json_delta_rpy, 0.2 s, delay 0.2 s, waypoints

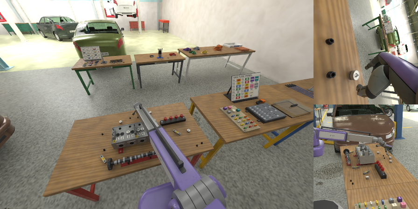R 916 135 61, 23 -39 -89, 87 50 0, 29, tips 15 14 122, 15 81 123, 6 36 87, -9 31 78, -18 32 70. Base. Camera 38 151 905, 72 -18 -67, -25 -97 0

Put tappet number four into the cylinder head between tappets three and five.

{"arm": {"position": {"x": 0.3, "y": 0.0, "z": -5.0}, "grip": 0.30, "thumb": {"thumb_x": 0.0, "thumb_y": 0.9, "thumb_z": 0.5}, "index": {"index_x": -0.1, "index_y": 0.1, "index_z": 0.1}, "middle": {"middle_x": 0.0, "middle_y": 0.7, "middle_z": 0.4}, "ring": {"ring_x": -0.3, "ring_y": 0.3, "ring_z": -1.3}, "little": {"little_x": 0.4, "little_y": 0.3, "little_z": 0.0}}, "base": {"forward": 0.2, "left": -0.1, "turn_left": 0.0}}
